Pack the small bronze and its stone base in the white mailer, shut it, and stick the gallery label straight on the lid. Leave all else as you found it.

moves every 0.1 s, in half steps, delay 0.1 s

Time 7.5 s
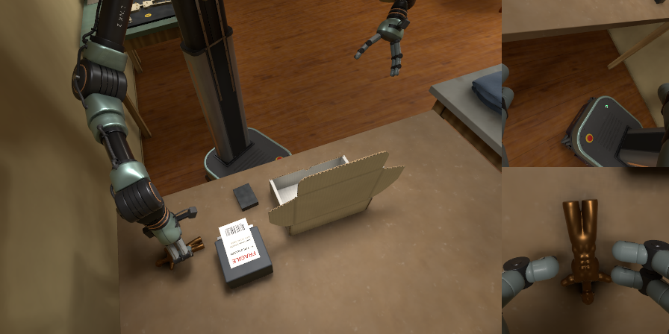C554 R434676317506600499542496410042t500470630i512529630m488529630e397596388 L592655464458559432411459520126t500575645i512426647m488426647e554608551

R493524495
R496512501
hold
R498500501500500500500
hold
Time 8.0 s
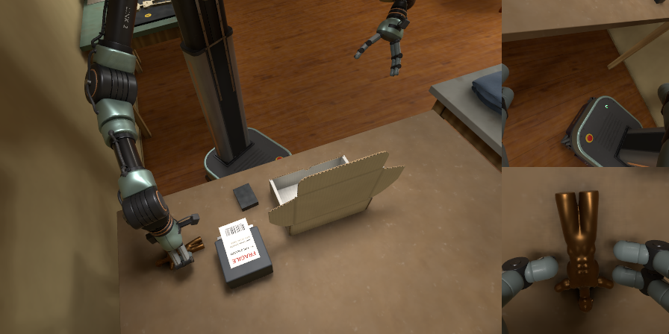C554 R433681316503600498543496410043t500470630i512529631m488529631e403599388 L592655464458559432411459520126t500575645i512426647m488426647e554608551

hold
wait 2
R498496501
R497494503
hold
hold
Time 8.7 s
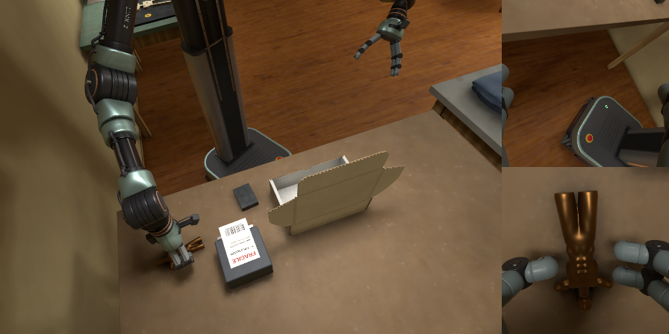C554 R433681315503600498543497410043t500470630i512529631m488529631e403599388 L592655464458559432411459520126t500575645i512426647m488426647e554608551

hold
R498502501
R497508503
R494520502
R494528502
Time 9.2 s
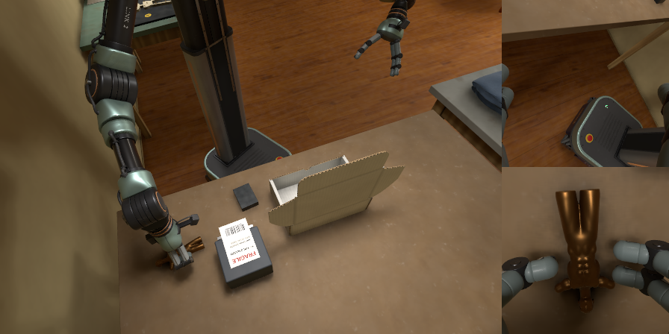C554 R432682316503600498543497410043t500470630i512529631m488529631e403599388 L592655464458559432411459520126t500575645i512426647m488426647e554608551

R496530501
R498528501t500506500i500496500m500496500
R498522501i500495500m500495500
R500512503i500495500m500495500
Rt500503500i500495500m500495500
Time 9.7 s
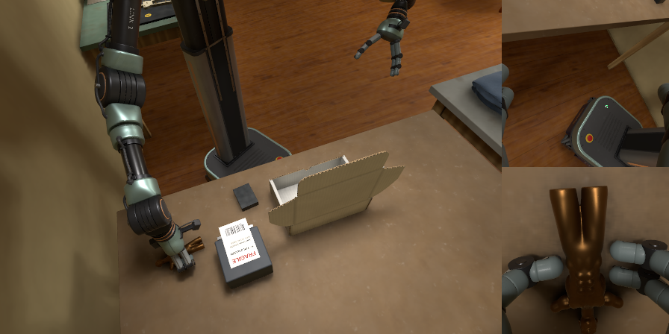C554 R431689316504600498543497410035t500474630i512526631m488526631e408601388 L592655464458559432411459520126t500575645i512426647m488426647e554608551

R498500501i500495500m500495500
Ri500495500m500495500
Rt500502500i500495500m500495500
Rt500501500i500495500m500498500
Rt500502499i500498499m500498499
Rt500509495i500493496m500492496
Rt500516491i500487493m500487493
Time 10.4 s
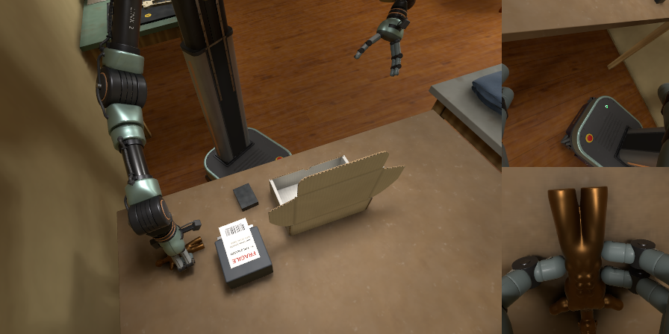C554 R431690315503600498543497410026t500476630i512519631m488520631e408601388 L592655464458559432411459520126t500575645i512426647m488426647e554608551

Rt500517490i500486492m500486492
Rt500518491i500485493m500485493
hold
hold
Ri500484492
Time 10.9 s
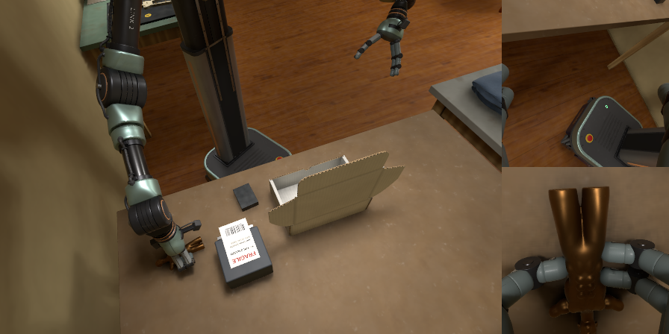C554 R431690316504600498543496410022t500479628i512519630m488519629e408601388 L592655464458559432411459520126t500575645i512426647m488426647e554608551

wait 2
R498494501
R498492501
R498488501
R500482503
R498476504
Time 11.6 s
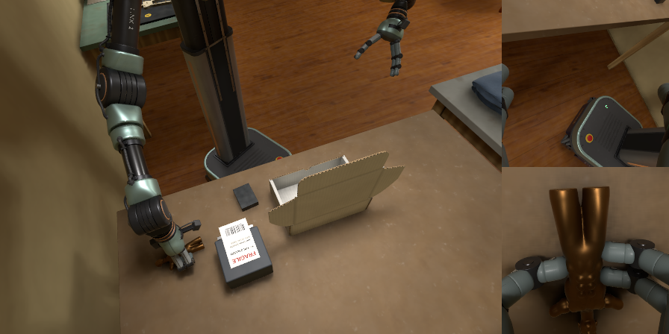C554 R431689316504600498543497410022t500479628i512519630m488519630e408601388 L592655464458559432411459520126t500575645i512426647m488426647e554608551

R498468510
R501446523500496500500
R509426537500492500500
R529418552500486500500
R552422561500482500500
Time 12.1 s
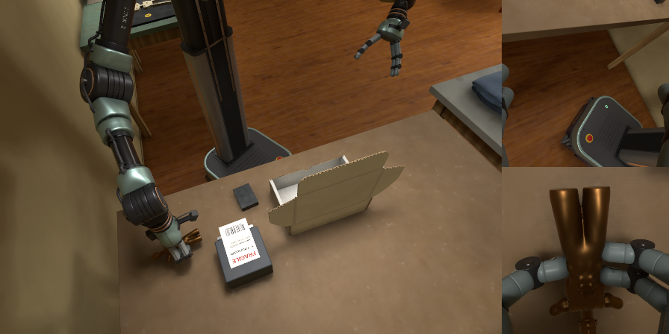C554 R432680319503600498545496411022t500479628i512519630m488519630e398598390 L592655464458559432411459520126t500575645i512426647m488426647e554608551

R574430561500478500500
R587440557500478500500
R595452552503480500500
R600458551502480499500
R600464546500482500500
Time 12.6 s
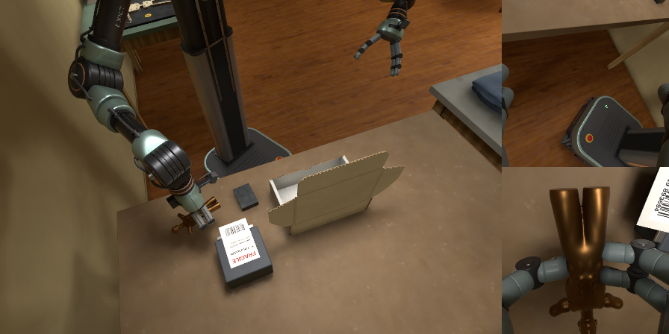C554 R450665334503600498560497420022t500479628i512519630m488518630e394599393 L592655464458559432411459520126t500575645i512426647m488426647e554608551

R602468544500482500500
R605474542500484500500
R606478540500482500500
R605482536500482500500
R611484534500482500500
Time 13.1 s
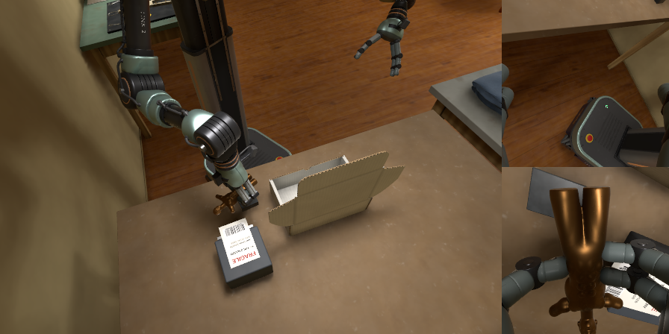C554 R476658344503600499572497431022t500479628i512519630m488518630e417612399 L592655464458559432411459520126t500575645i512426647m488426647e554608551

R610488529500482500500
R609492525500480500500
R608498518500478500500
R604502510499478498500
R589508499497480500500
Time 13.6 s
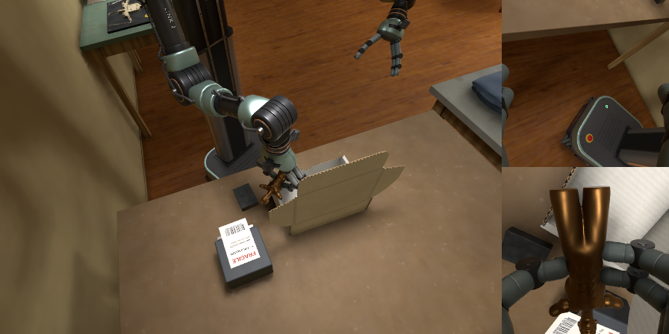C554 R505657351503600501583498444022t500479628i512519630m488518630e448615406 L593655464458559432411459520126t500575645i512426647m488426647e554608551

R569512494497484500500
R540508492500490500500t500516492i500483491m500484492
R520504493
hold
R497496500499500498500
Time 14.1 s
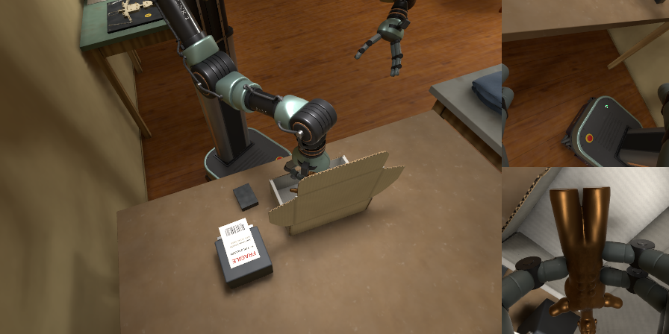C554 R521661350503600501589498455022t500479629i512519630m488518631e463609405 L593655464458559432411459520126t500575645i512426647m488426647e554608551

hold
hold
R497500500
R497508500
R496526498
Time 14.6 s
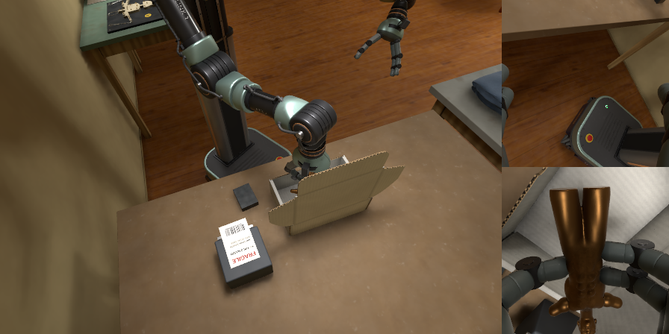C554 R521661350503600500589497455022t500479629i512519630m488518631e462610406 L593655464458559432411459520126t500575645i512426647m488426647e554608551

R496544498
R496558498
R497562500
R497564500
R497558500
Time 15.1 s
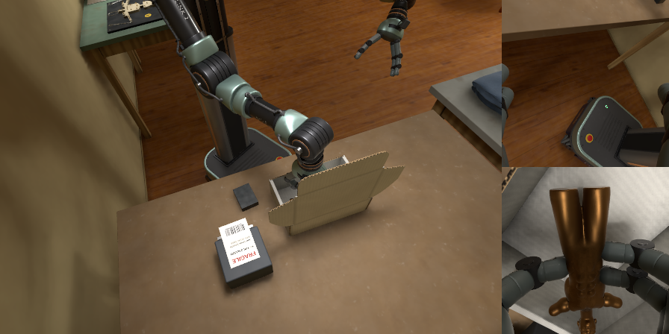C554 R520674349503600501589498455022t500479629i512519630m488518631e462609405 L593655464458559431411459520126t500575645i512426647m488426647e554608551

R498546501
R498534501
R498520501
R497516503t500512494i500487493m500488493
R498508501t500504498i500495498m500496498
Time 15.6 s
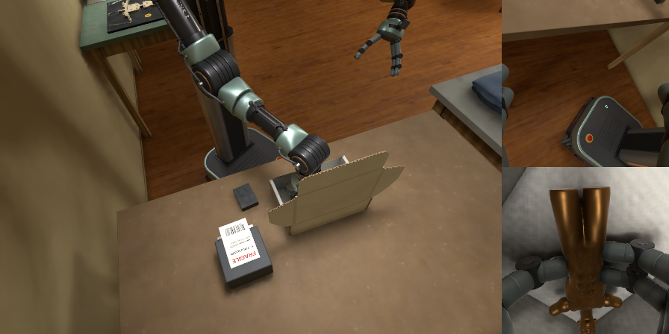C554 R520686349503600501589497455022t500479629i512519631m488518631e464608404 L593655464458559431411459520126t500575645i512426647m488426647e554608551

R498504501t500499500i500501500m500501500
Rt500498500i500502500m500502500
Rt500497500i500503500m500504500
Rt500497499i500504500m500505500
Rt500495500i500505500m500506500
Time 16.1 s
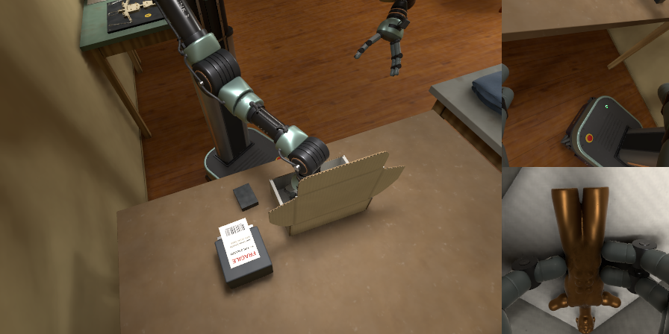C554 R521688349504600500589497455027t500476629i512521631m488520631e465607403 L592655464458559431411459520126t500575645i512426647m488426647e554608551

Rt500498500
hold
hold
R496496501
R497486500
R497474500
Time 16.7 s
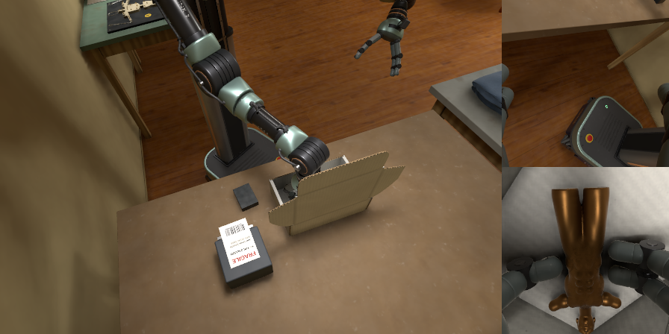C554 R521688349503600500589497455036t500473629i512526631m488526631e465607403 L593655464458559431411459520126t500575645i512426647m488426647e554608551

R497450500
R496430501
R494414505
R488412510502502499500
R473422524503514495500
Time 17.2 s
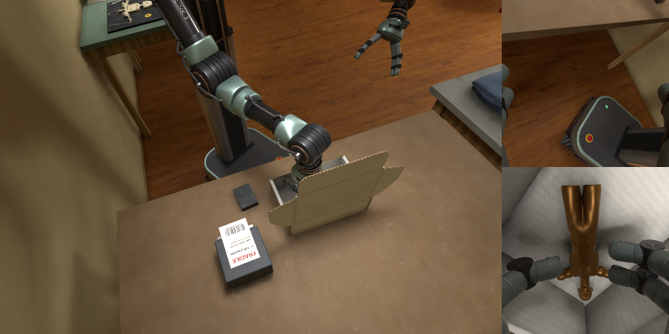C554 R520675349504600500589497455036t500473629i512526631m488526631e462610406 L593655464458559431411459520126t500575645i512426647m488426647e554608551

R458436534506526489500
R452456539510540481500
R453468535510550475500
R458478531512556474500
R463480527512558474500
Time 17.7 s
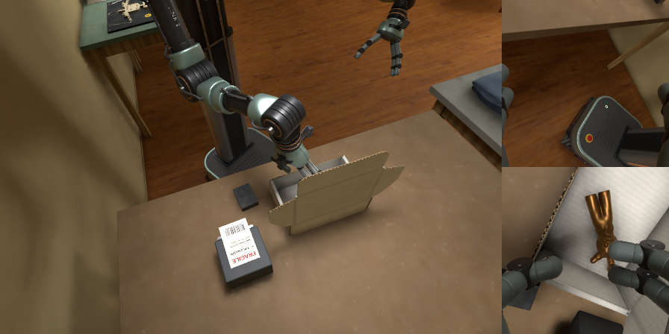C554 R512660357517599502573489433036t500473629i512526631m488526631e446617411 L593655464458559431411459520126t500575645i512426647m488426647e554608551

R466484522512558474500
R469486519512556474500
R473486515512558471500
R478488511512556471500
R484488506512556474500
